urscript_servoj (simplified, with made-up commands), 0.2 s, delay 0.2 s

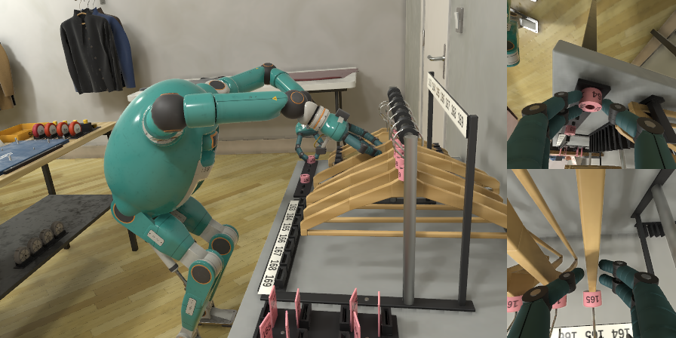R joints 132 91 -97 96 67 -37 -42, 733 -352 192, 84 7 -54, -8 100 1, 20, tips 0 -19 145, 12 18 146, -12 18 146. L joints 98 92 -76 123 -78 43 67, 483 179 -1, 17 -52 -84, 95 32 -1, 24, tips 0 21 145, 12 -20 146, -12 -20 146. Torso joints 300. Base. Camera 752 -1447 547, -28 90 -33, 96 26 -10
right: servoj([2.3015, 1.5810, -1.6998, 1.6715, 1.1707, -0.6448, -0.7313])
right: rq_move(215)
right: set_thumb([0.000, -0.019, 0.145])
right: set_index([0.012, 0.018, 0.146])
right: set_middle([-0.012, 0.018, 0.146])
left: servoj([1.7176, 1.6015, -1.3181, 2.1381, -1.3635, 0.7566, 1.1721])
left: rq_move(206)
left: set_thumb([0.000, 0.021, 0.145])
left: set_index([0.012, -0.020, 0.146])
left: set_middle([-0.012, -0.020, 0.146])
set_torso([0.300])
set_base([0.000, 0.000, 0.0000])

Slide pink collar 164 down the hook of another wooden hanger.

right: rq_move(214)
right: set_thumb([0.000, -0.018, 0.145])
right: set_index([0.012, 0.018, 0.147])
left: rq_move(236)
left: set_thumb([0.000, 0.004, 0.139])
left: set_index([0.012, -0.005, 0.140])
left: set_middle([-0.012, -0.007, 0.142])
set_base([0.000, 0.000, -0.0003])
